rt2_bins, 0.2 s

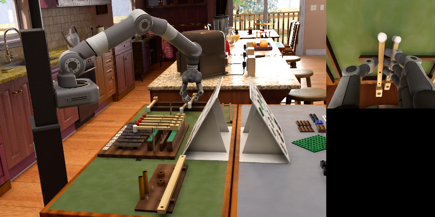R 726 105 78, -5 3 -100, -82 58 6, 10, tips 0 -17 176, 30 16 178, 0 16 179, -30 16 178. Base. Camera -164 -1785 627, 34 90 -27, 93 -37 -6

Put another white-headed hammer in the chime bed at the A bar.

0 123 124 146 128 128 123 255 128 128 128 128 128 128 128 128 128 128 128 128 128 128 128
